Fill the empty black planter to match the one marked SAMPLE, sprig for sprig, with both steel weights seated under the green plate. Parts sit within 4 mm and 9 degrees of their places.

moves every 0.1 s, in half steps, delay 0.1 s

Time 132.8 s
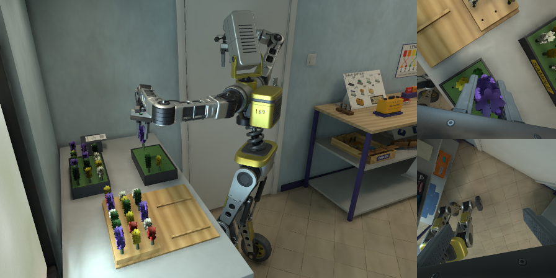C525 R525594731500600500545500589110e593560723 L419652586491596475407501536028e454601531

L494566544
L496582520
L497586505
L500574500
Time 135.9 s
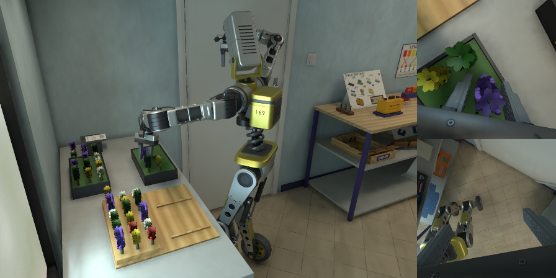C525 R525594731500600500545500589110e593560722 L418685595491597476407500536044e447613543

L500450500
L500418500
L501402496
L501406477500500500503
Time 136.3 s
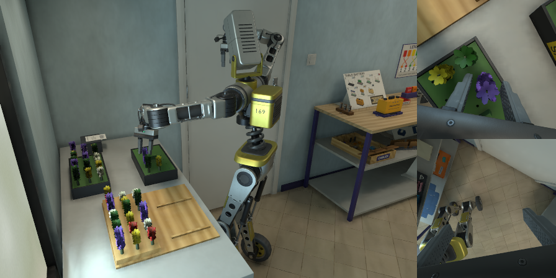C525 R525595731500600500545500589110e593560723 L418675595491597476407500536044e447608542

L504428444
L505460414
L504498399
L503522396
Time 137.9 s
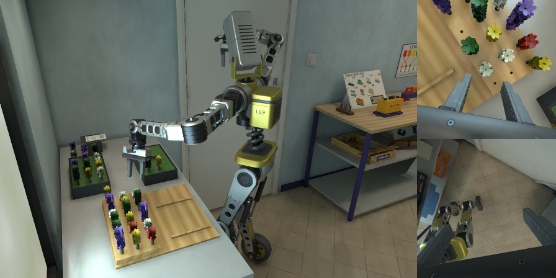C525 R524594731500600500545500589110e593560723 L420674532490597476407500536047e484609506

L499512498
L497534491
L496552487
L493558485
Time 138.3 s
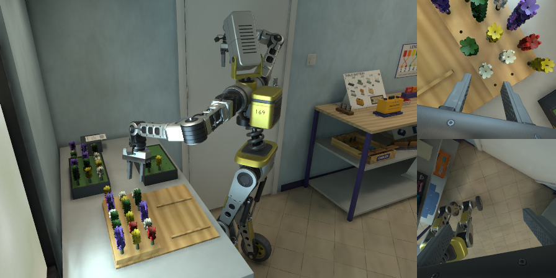C525 R525594731500600500545500589110e593560723 L420677532491597476407500536047e484609506

L495556485
L496548487
L497532492
L499514496
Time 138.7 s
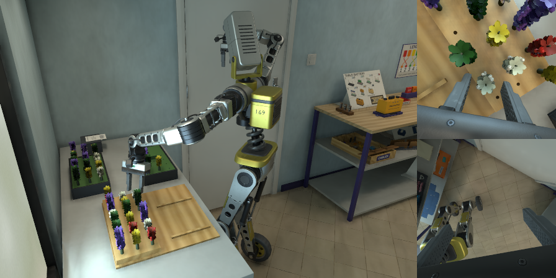C525 R524594731500600500545500589110e593560723 L418689528491597476407500536047e481609507

hold
L500500500
L500500500500500500460
L500500500500500500460
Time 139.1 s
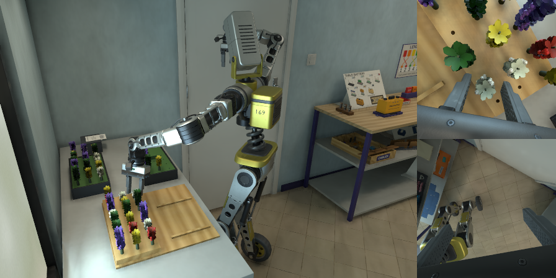C525 R525594731500600500545500589110e593560723 L418691528490597476407500536047e480609507

L500500500500500500460
L500500500500500500490
L500484500500500500490
L501450502500500500490
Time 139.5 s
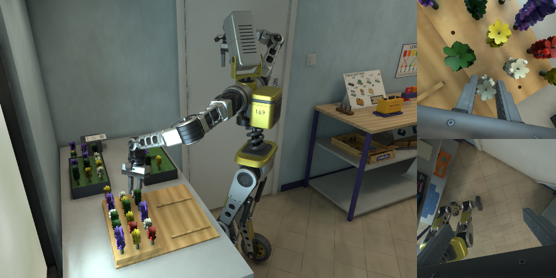C525 R524594731500600500545500589110e593560723 L418691528491597476407500536028e480609507

L504422511
L511410528
L521420550
L532446576
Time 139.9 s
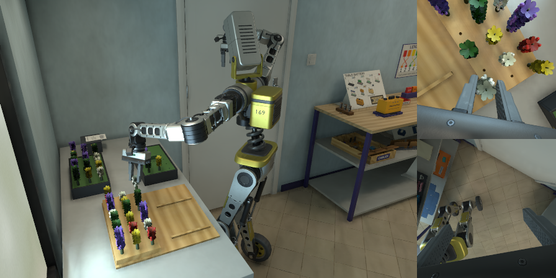C525 R525594731500600500545500589110e593560723 L420674532490597476407499536028e484608506

L539470592
L542484600
L543490602
L543492602
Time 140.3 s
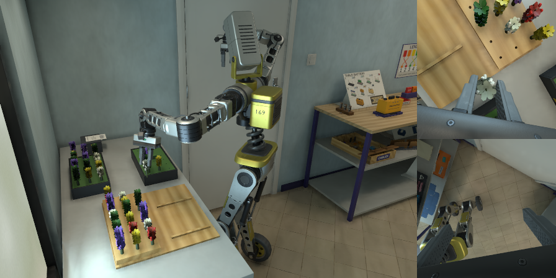C525 R525594731500600500545500589110e593560723 L429667552490596476407500536028e479608508

Re502500499 L543492602e436490543
L543492602
L541490602
L543494602
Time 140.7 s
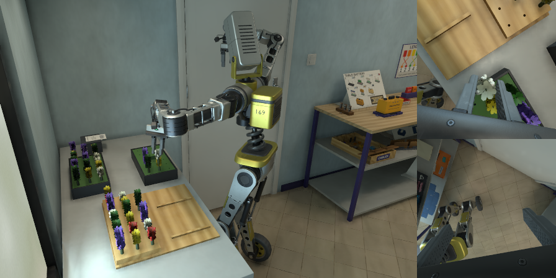C525 R525594731500600500545500589110e593560722 L439666575490596476407500536028e466607517

L539506590
L529536568
L518556542e470512544
L508560516
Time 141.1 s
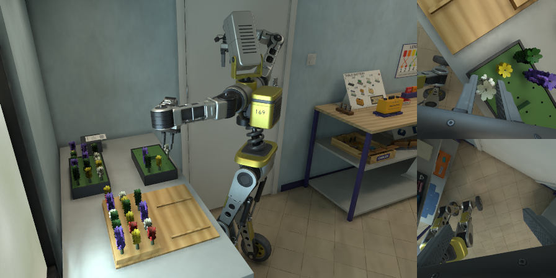C525 R525594731500600500545500589110e593560722 L446670592491596475407500536028e452607533

L501546502
L499522498
hold
hold
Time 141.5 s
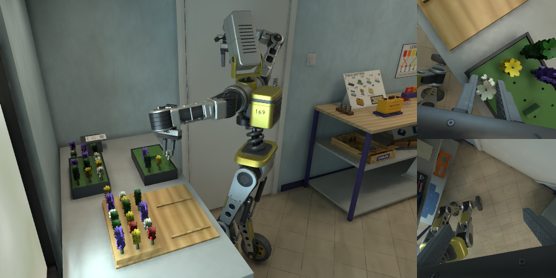C525 R525594731500600500545500589110e593560723 L447678593491597476407500536028e450610536

L500500500
L500504500
L498510501
L498512501
L500510500
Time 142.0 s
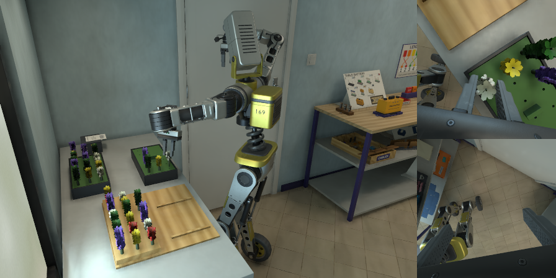C525 R525594731500600500545500589110e593560723 L447679594491597476407500536028e450610536

L500510500
L500512500
L500512500
L500512500
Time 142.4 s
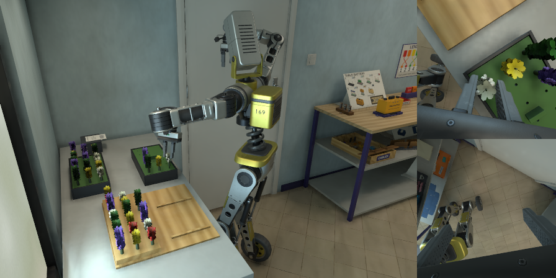C525 R525594731500600500545500589110e593560723 L447682593491597476407500536028e450611537

L500510500
L500510500
L500512500
L501512502
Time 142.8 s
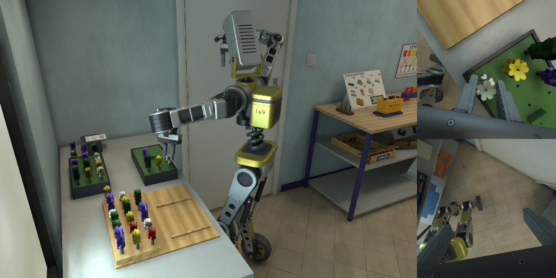C525 R525594731500600500545500589110e593560723 L447684593491597476407500536028e450612537

hold
hold
L498500501500500500516
hold
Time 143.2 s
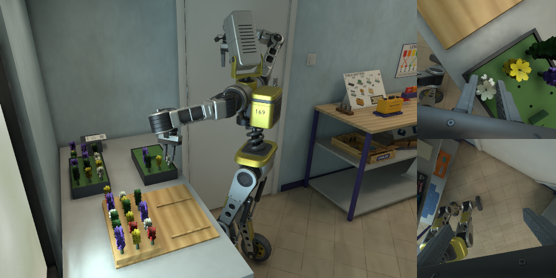C525 R525594731500600500545500589110e593560723 L447685593491596475407500536030e450613537

hold
hold
L500496500
L500470500
L499436498
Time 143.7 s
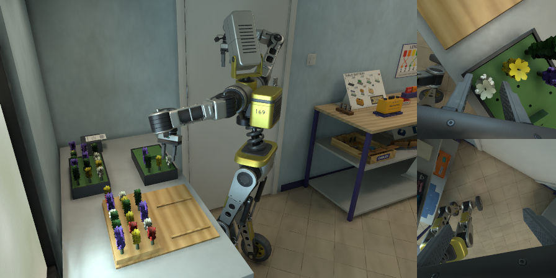C525 R524594731500600500545500589110e593560723 L446684593491596475407500536044e450613538

L499412492
L496404480500500500504e520460470
L488426451
L478456421
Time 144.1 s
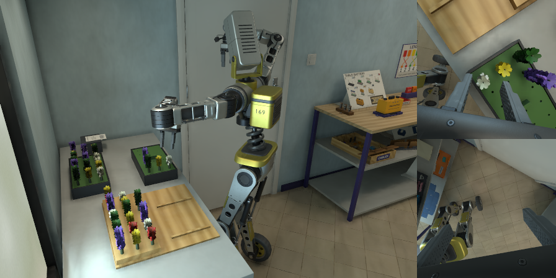C525 R525594731500600500545500589110e593560723 L445665590490597476407499536048e452606533

L474488403
L472508398
L472518398
L472520398
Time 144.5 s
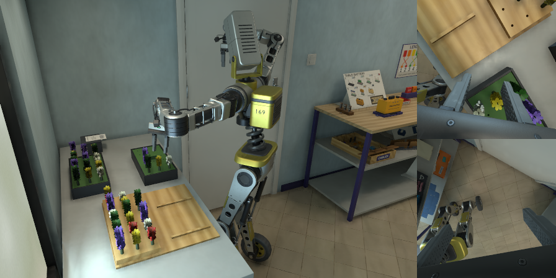C525 R524594731500600500545500589110e593560723 L439663569491597476407500536048e467606516

L472518398
L472518398
L472518398e561510475
L472518398e553512482
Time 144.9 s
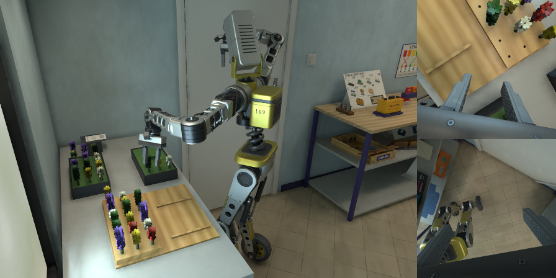C525 R525594731500600500545500589110e593560723 L433668546491597476407500536048e484608506

L473518400e544510485
L474518403
L480520422
L485518448
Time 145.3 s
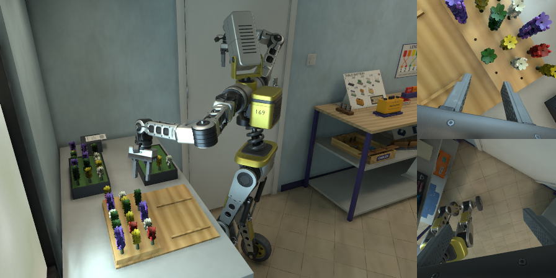C525 R525594731500600500545500589110e593560723 L427672525491597476407500536048e493610502

L492510475
L497502492
hold
hold
L498526494
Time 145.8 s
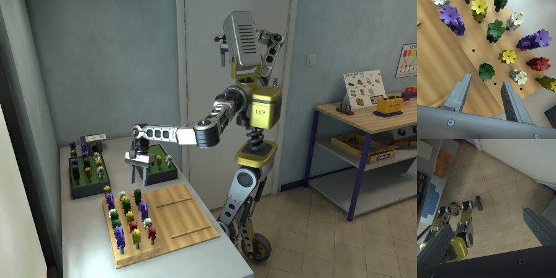C525 R525594731500600500545500589110e593560723 L425674520490597476407500536048e495610502

L496550489
L494560487
L496558487
L496550487
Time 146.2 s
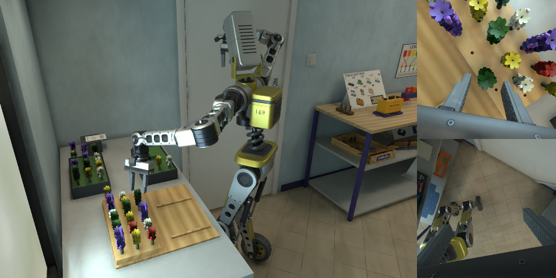C525 R524594731500600500545500589110e593560722 L425683518491597476407500536048e493609502

L497538491
L498522494
hold
hold
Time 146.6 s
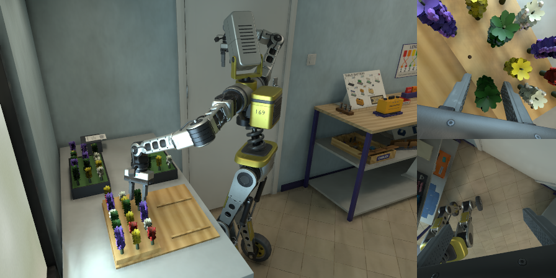C525 R524594731500600500545500589110e593560722 L424691516491597476407500536048e490609503

L500500500500500500460
L500500500500500500460
L500500500500500500462
hold
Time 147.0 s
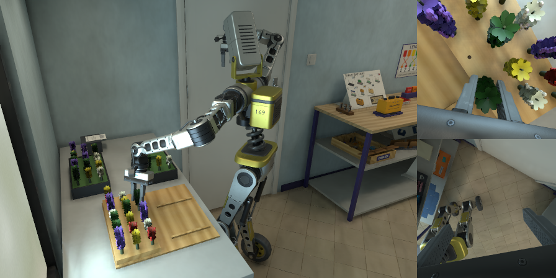C525 R524594731500600500545500589110e593560722 L424691516491597476407500536028e490609503

L500494500
L500466500
L499436504e521506495
L501416516e519506494
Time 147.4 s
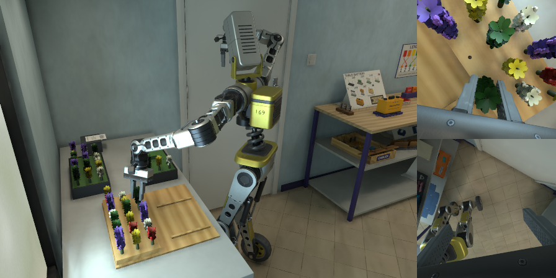C525 R524594731500600500545500589110e593560723 L424686516490597476407500536028e491609503

L503412533e508502497
L505424558e489500504
L503442579e469496508
L504460594e455494515
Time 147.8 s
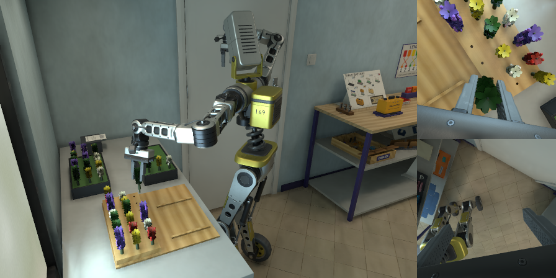C525 R525594731500600500545500589110e593560723 L425669525490597476407499536028e493610502

L507472601e446496520
L505474602
L505476602
L505476602
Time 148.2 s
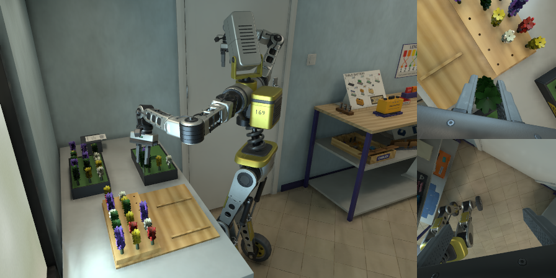C525 R525594731500600500545500589110e593560722 L426662547490596475407500536028e482609507

L507476601
L507476601
L507476601e433476558
L505476602
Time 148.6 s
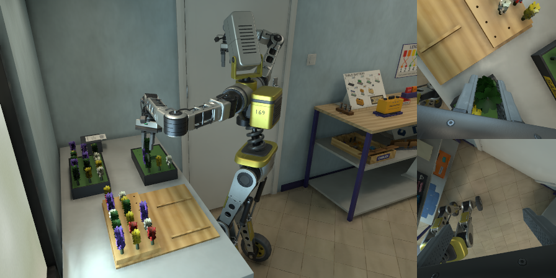C525 R524594731500600500545500589110e593560722 L428656570490596475407500536028e467606517

L504478600
L506492599
L506508593
L503538571
